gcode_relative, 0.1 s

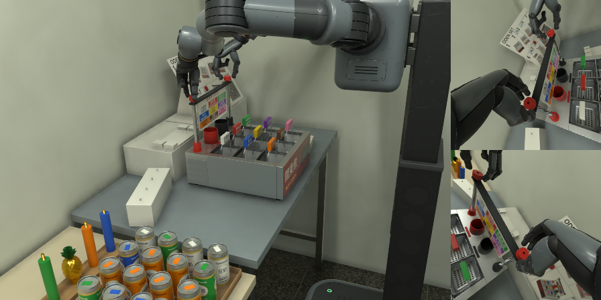R 592 -208 332, -1 -1 -100, 88 47 -1, 33, tips 17 22 123, 26 71 124, 6 71 124, -13 40 67. L 599 65 335, 0 1 -100, -68 74 1, 33, tips 17 -22 124, 26 -71 125, 6 -72 124, -13 -40 67. Base. Camera -81 1285 741, 39 -83 -40, -91 -40 -5

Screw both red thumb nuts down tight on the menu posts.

T1 G91 G1 X-0.3 Y-0.1 Z0.3 A-0.1 B0.3 C7.7 S32.9
T2 G91 G1 X0.0 Y0.0 Z0.0 A0.2 B0.1 C9.2 S33.4
